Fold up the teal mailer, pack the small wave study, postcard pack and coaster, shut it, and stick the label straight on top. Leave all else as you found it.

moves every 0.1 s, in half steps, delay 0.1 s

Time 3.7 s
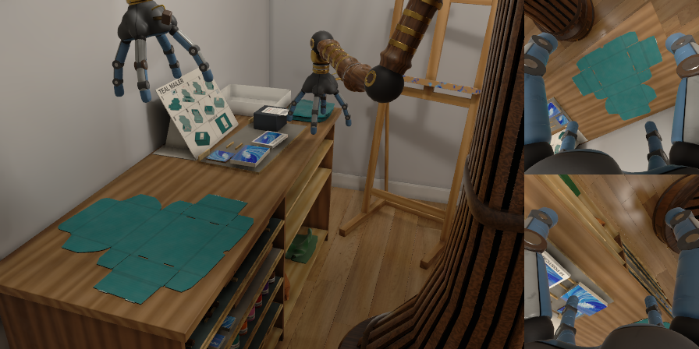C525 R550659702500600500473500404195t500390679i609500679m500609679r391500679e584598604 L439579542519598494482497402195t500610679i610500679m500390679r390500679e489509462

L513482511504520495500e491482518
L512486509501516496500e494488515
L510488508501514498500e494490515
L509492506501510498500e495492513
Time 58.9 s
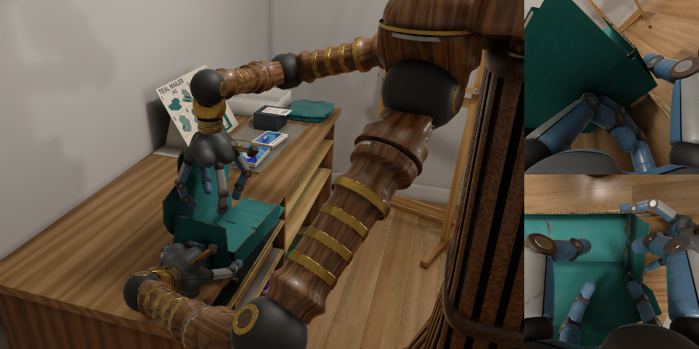C525 R467650533500600500406500465090t500445679i555500679m500555679r445500679e517593623 L463688523540531586591500458158t500575683i474500610m507397677r516500640e499628389

hold
L503500499
L503500497
hold
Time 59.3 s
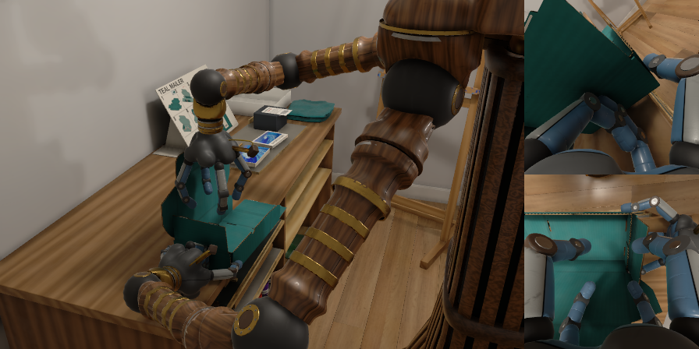C525 R467650532500600500406500465090t500445679i555500679m500555679r445500679e517593623 L463688523539531587591500459157t500575680i474500610m502399678r516500640e500628389

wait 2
Rt500505501i499500501m500499501r501500501
Rt500523503i500502505m500494503r509501503
Rt500549499i486503509m499485509r515502509
Rt500568487i479505509m499482509r518503509
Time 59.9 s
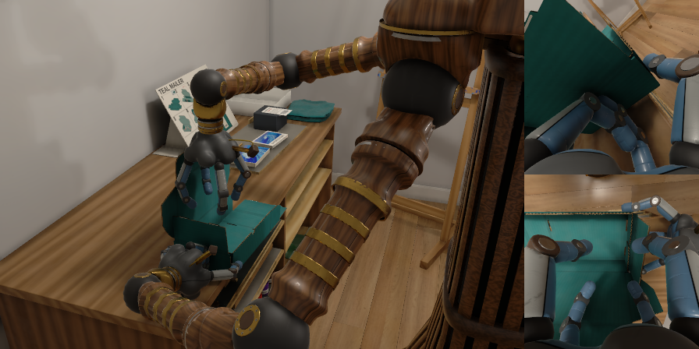C525 R467650532500600500406500465083t500452680i555500681m500554680r446500680e517593623 L463688523539531587591500459157t500575680i474500610m502399678r516500640e500628389

Rt500560479i478504505m499487507r512503507
Ri485502501m500487502r513502502
Rt500512491i493501500
Rt500500499i497500499m500493498r507500498
